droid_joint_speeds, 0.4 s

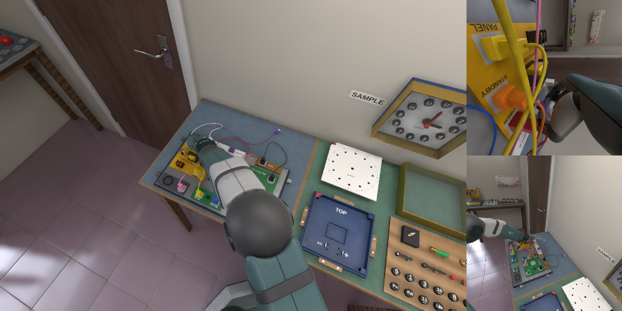R joints -99 63 73 -11 -57, -42 760 23, 42 55 -72, -78 62 1, 3, tips 17 34 106, 18 59 108, 7 45 62. Torso joints 640. Base. Head 77 58. Camera -45 240 742, 11 51 -85, 98 -22 0

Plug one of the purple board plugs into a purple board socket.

[-0.01, -0.03, 0.06, -0.03, 0.01, 1.00, 0.000, 0.000, 0.000, 0.000, 0.000, 0.000, 0.000, 0.000, 0.000, 0.000, 0.000, 0.000, 0.000, 0.00, 0.00]
